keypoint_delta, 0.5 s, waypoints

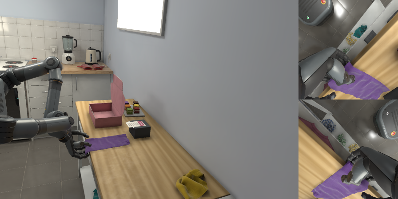R -287 673 1033, 82 29 50, -25 96 -16, 39, tips 17 18 123, 26 75 125, 6 72 125, -15 75 121. L -327 672 1130, 93 30 20, 29 -95 6, 41, tips 17 -19 124, 26 -78 125, 6 -74 125, -15 -74 121. Base. Camera 1478, 3 32 95, 100 -9 0

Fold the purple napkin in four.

R498497499496517498505483504t500514499i500490500m500493500r501489500 L498497500494519499506481502t501489498i499507498m500507499r501507500 B500500500
